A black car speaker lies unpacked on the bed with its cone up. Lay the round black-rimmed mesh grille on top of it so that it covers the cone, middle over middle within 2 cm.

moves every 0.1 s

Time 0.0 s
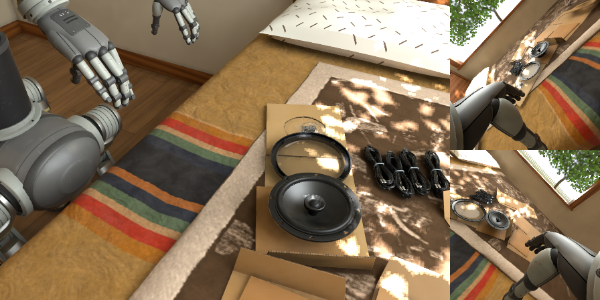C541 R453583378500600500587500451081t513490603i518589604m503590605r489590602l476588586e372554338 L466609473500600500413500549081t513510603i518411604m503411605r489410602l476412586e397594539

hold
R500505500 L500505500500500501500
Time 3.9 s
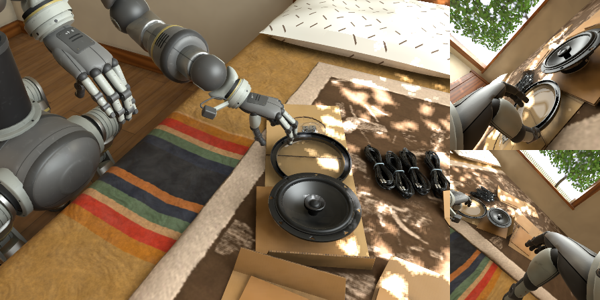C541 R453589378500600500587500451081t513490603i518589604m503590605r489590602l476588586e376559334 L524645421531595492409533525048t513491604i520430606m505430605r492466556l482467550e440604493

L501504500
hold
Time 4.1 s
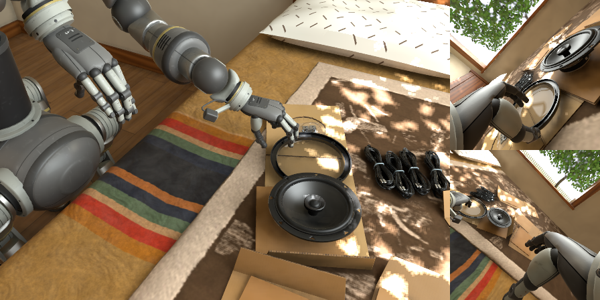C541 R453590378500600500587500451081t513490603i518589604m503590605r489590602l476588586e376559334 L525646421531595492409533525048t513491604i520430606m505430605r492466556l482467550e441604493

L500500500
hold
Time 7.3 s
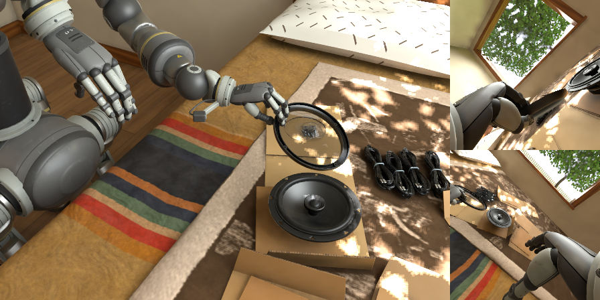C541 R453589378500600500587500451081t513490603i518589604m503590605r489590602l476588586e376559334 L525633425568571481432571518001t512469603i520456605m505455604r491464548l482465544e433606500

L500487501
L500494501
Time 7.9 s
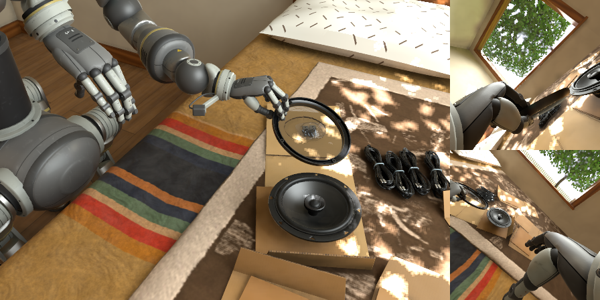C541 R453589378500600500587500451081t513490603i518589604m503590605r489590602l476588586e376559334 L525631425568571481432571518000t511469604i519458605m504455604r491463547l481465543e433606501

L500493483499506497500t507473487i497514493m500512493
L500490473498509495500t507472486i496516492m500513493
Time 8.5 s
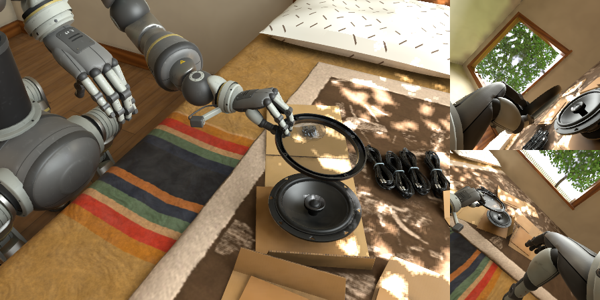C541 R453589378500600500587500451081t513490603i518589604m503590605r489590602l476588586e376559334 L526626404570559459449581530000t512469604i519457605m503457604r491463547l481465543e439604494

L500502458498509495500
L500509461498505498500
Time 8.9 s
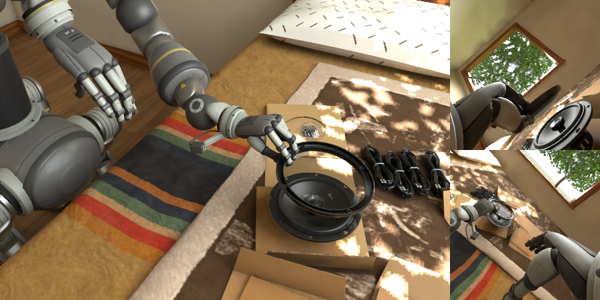C541 R453589378500600500587500451081t513490603i518589604m503590605r489590602l476588586e376559334 L526631389568556453453583531000t512469604i519457605m503457604r491463547l481465543e446599481

L500521492
L500515499
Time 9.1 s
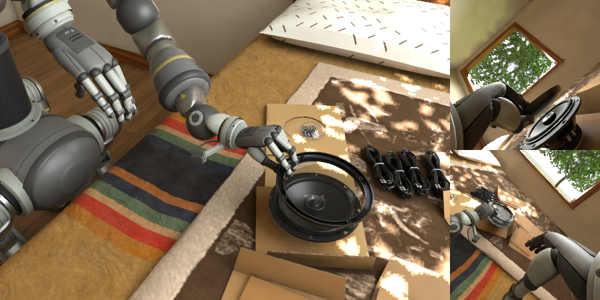C541 R453590378500600500587500451081t513490603i518589604m503590605r489590602l476588586e376559334 L526636388568556453453583531000t512469604i519457605m503457604r491463547l481465543e448598477

L500509500t505471485i496517491
hold
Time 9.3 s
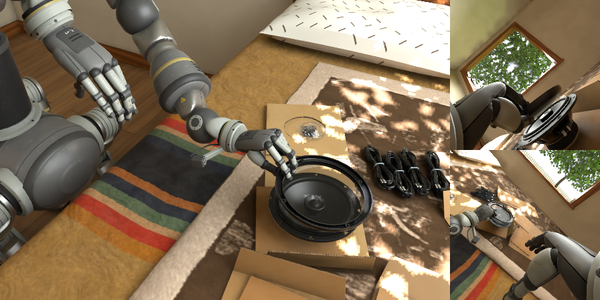C541 R453589378500600500587500451081t513490603i518589604m503590605r489590602l476588586e376559334 L526637387568556453453583531000t512469604i520457605m503457604r491463547l481465543e448597475

hold
L500500500
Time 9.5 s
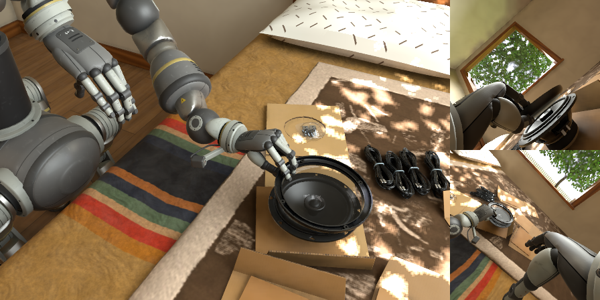C541 R453589378500600500587500451081t513490603i518589604m503590605r489590602l476588586e376559334 L526637387568556453453583531000t512470604i520458605m503457604r491463547l481465543e448597475

hold
hold
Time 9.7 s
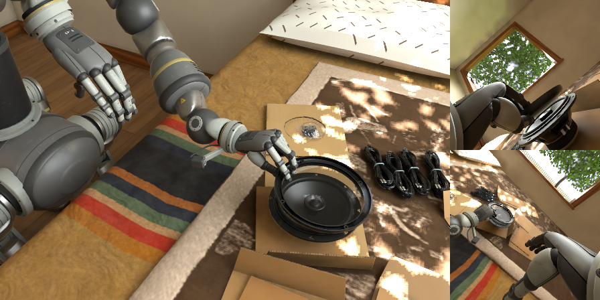C541 R453589378500600500587500451081t513490603i518589604m503590605r489590602l476588586e376559334 L526637387568556453453583531000t512470604i520458605m503457604r491463547l481465543e448597475

L497498496500500499500
L495497493
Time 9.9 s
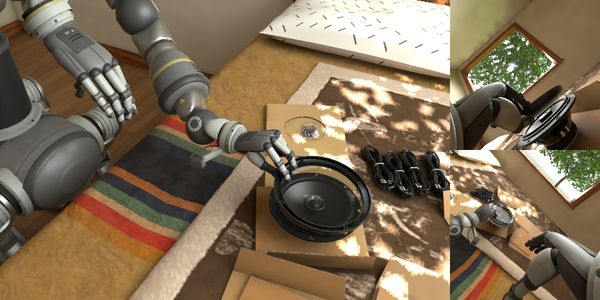C541 R453589378500600500587500451081t513490603i518589604m503590605r489590602l476588586e376559334 L525637386569556453454583531000t512470604i520458605m503457604r491463547l481465543e448597475

L496500494
L498504498
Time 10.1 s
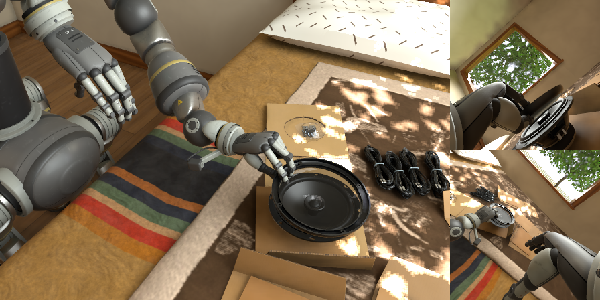C541 R453589378500600500587500451081t513490603i518589604m503590605r489590602l476588586e376559334 L524637385569556453454583531000t512470604i520458605m503457604r491463547l481465543e448597474

hold
L500501500
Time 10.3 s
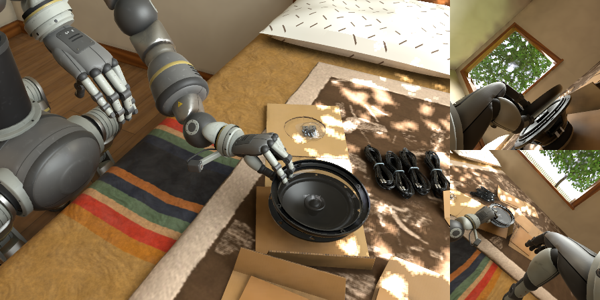C541 R453589378500600500587500451081t513490603i518589604m503590605r489590602l476588586e376559334 L524638385569556453454583531000t513470604i520458605m503457604r491463547l481465543e448597473

hold
Lt504470485i495517491m501512492
Lt503477490i496513494m502510494
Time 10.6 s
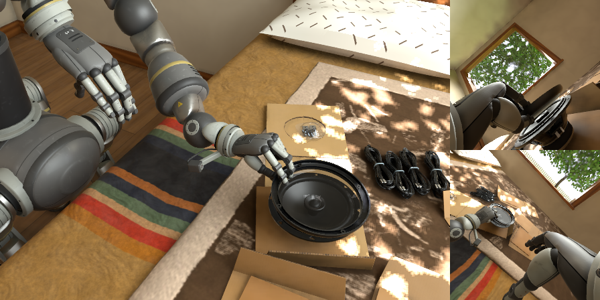C541 R453589378500600500587500451081t513490603i518589604m503590605r489590602l476588586e376559334 L524638385569556453454583531000t513470604i520458605m503457604r491463547l481465543e448597473

L499501500t501492497i499505498m500503498
L499501501t500501500i501500500m499500500
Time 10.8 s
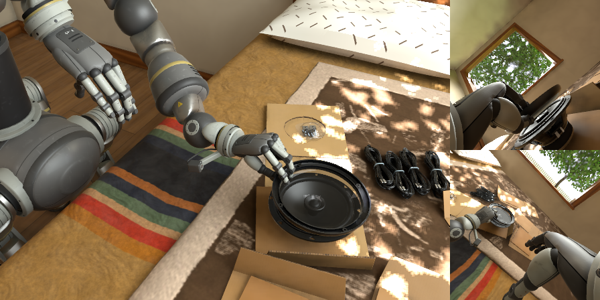C541 R453589378500600500587500451081t513490603i518589604m503590605r489590602l476588586e376559334 L524638385569556453454583531000t512470604i519457605m502458603r491463547l481465543e448597473

L499501501m500499501
L499500501t501500500i500499500m500498501
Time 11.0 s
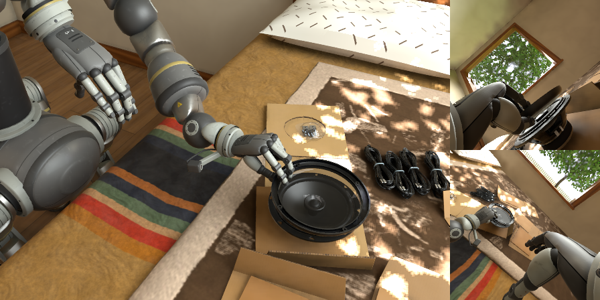C541 R453589378500600500587500451081t513490603i518589604m503590605r489590602l476588586e376559334 L524638386569556453454583531003t512472604i520457605m502457604r491463547l481465543e447597473

Lm500498500
L499499501t500502500i501497500m500497500
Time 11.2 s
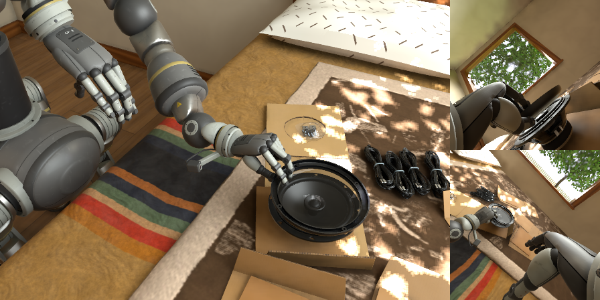C541 R453589378500600500587500451081t513490603i518589604m503590605r489590602l476588586e376559334 L524638386569556453454583531004t513472604i520456605m502456604r491463547l481465543e447597473

L498499502t500506499i501489500m500492500r500501502l500501502
L497500502t500510500i500487499m501488501r500501503l500501503
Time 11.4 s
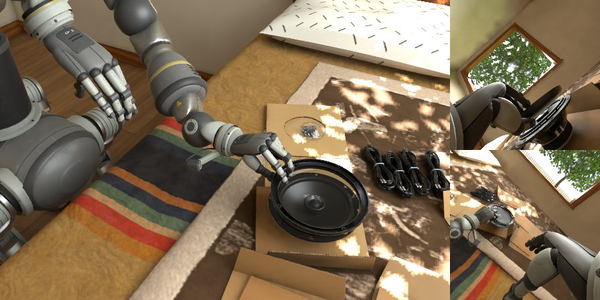C541 R453589378500600500587500451081t513490603i518589604m503590605r489590602l476588586e376559334 L523638386569556453454583531010t512475604i521453605m502453604r491464547l481465543e447597474

L496500502t500513500i500486500m501486501r500502505l501502505
L496499503t500515499i499488500m502487501r500500503l501500503
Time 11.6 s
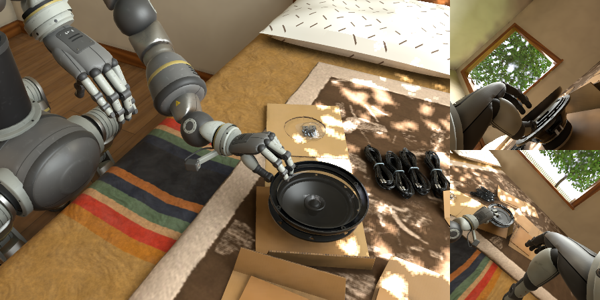C541 R453589378500600500587500451081t513490603i518589604m503590605r489590602l476588586e376559334 L523638386569556453454583531026t513482604i521443605m503444605r491465550l481466546e446598475

L494499504t500511500i499489500m502488500r500501505l500499502
L492499505t500512500i499489500m502488500r500501503l500500501
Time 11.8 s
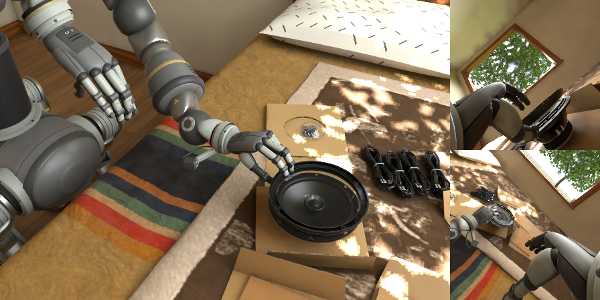C541 R453589378500600500587500451081t513490603i518589604m503590605r489590602l476588586e376559334 L521637387569556453454583531041t513489604i520436605m504436605r491465553l482466547e446599477

L489496508i500491500m501490500r500501503l500500501
L485491510t500503500i500494500m500494500
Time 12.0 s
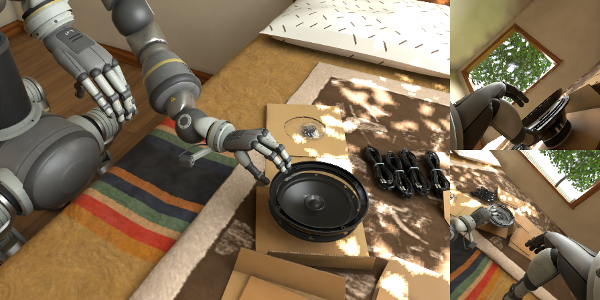C541 R453590378500600500587500451081t513490603i518589604m503590605r489590602l476588586e376559334 L519637389569556453454583531054t513495604i520429605m505429605r491466555l481466548e444601480

L479484514l500500501
L476477516
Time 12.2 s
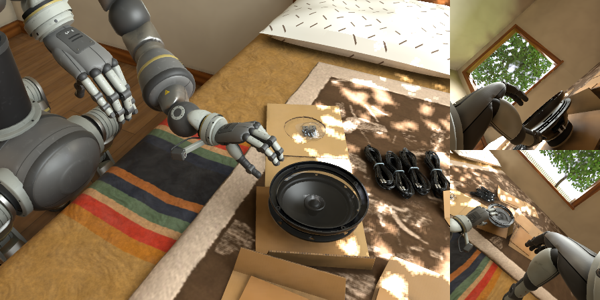C541 R453590378500600500587500451081t513490603i518589604m503590605r489590602l476588586e376559334 L515634392569556453454583531057t513496604i520427605m505426605r491466555l481466548e440603486

L476472517e477511530
L478471516l501500501e482507527
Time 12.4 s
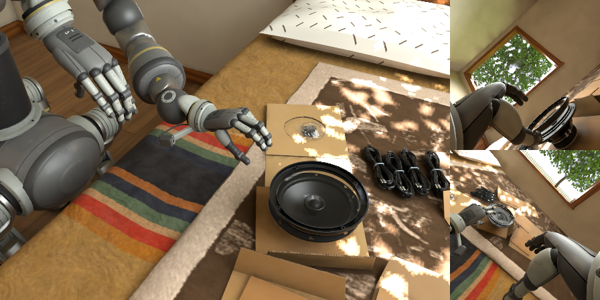C541 R453589378500600500587500451081t513490603i518589604m503590605r489590602l476588586e376559334 L510628395569556453454583531057t513496604i520427605m505426605r491466555l481466549e434606492

L483477511
L490486507
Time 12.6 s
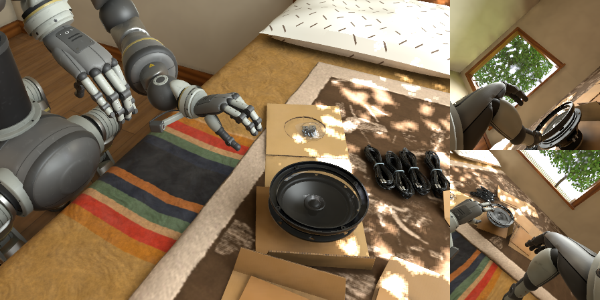C541 R453589378500600500587500451081t513490603i518589604m503590605r489590602l476588586e376559334 L506622398569556453454583531057t513496604i520427605m505426605r491466556l482466550e431607497

L495493502l500501500
hold
